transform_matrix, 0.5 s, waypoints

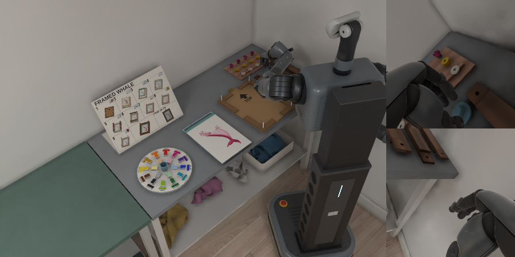R 292 -171 819, 1 1 -100, 92 -39 1, 96, tips 17 -13 122, 29 106 123, 6 107 125, -18 107 121. L 729 86 843, 0 0 -100, -95 -32 0, 26, tips 17 -26 123, 25 -68 124, 6 -68 124, -13 -40 67. Base. Camera -1047 619 2252, 69 -1 -72, -12 -99 -10
right matrix: 0.392 0.920 0.011 0.292 0.920 -0.392 0.006 -0.171 0.010 0.008 -1.000 0.819; gripper: 0.096; thumb: 0.017 -0.013 0.122; index: 0.029 0.106 0.123; middle: 0.006 0.107 0.125; ring: -0.018 0.107 0.121
left matrix: 0.322 -0.947 0.000 0.729 -0.947 -0.322 -0.001 0.086 0.001 0.000 -1.000 0.843; gripper: 0.026; thumb: 0.017 -0.026 0.123; index: 0.025 -0.068 0.124; middle: 0.006 -0.068 0.124; ring: -0.013 -0.040 0.067
base: 0.000 0.000 0.000

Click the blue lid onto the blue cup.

left matrix: 0.321 -0.947 0.001 0.731 -0.947 -0.321 -0.002 0.085 0.002 -0.001 -1.000 0.828; gripper: 0.015; thumb: 0.017 -0.032 0.123; index: 0.025 -0.062 0.125; middle: 0.006 -0.062 0.124
